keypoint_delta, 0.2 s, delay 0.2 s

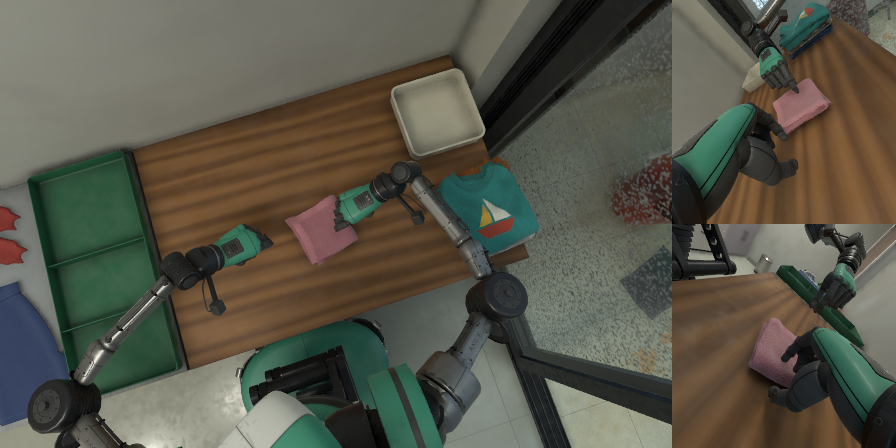R 33 1135 192, -23 96 -14, -85 -27 -46, 25, tips 15 19 124, 15 75 125, 6 44 74, -10 41 66, -22 39 60. L -180 1083 118, 19 98 10, -84 21 -51, 17, tips 15 -24 124, 15 -70 125, 6 -43 74, -10 -40 66, -21 -39 60. Base. Camera 1164, 0 99 17, 100 0 0

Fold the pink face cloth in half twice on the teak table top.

R499507500496499498504502502t500499500i500500500m500500500r500500500l500500500 L500500500504499502496501498t500501500i500501500m500500500l500500500 B500500500
